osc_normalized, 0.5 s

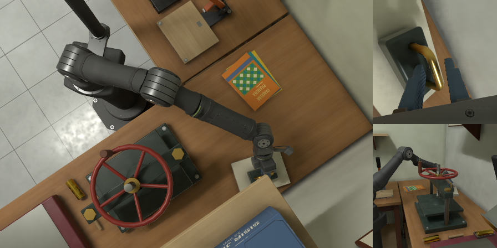R 301 778 62, 62 34 -71, 62 33 71, 30. Camera 253 457 1328, -7 -2 -100, -18 98 0

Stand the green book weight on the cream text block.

[-0.286, -0.150, 0.335, -0.010, -0.003, 0.001, -0.27]
